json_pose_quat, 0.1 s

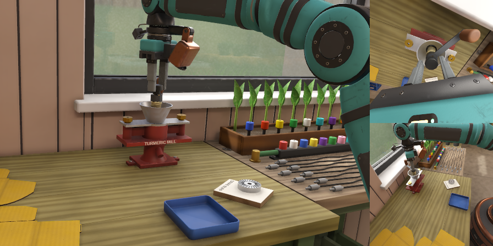R 853 248 215, 0 0 -100, 66 -75 0, 40. Camera -184 552 372, 91 -34 -23, -34 -94 7
{"arm": {"position": [0.853, 0.248, 0.215], "rotation": [0.000, 0.936, 0.351, -0.002], "gripper": 0.040}}

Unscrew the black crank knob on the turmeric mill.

{"arm": {"gripper": 0.000}}
